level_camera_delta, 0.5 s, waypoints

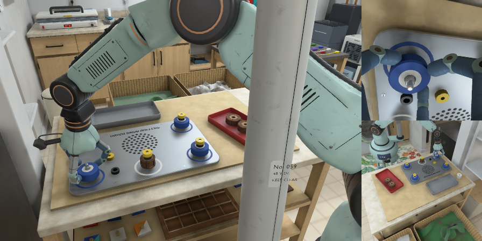R -271 478 556, -13 99 8, 3 -7 100, 45, tips 0 -37 137, 15 8 127, -30 20 135. Base. Camera 524, 0 50 86, 100 0 0

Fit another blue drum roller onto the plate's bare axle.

R500502500500500500485t500504499i500500500m504497498 B500500500
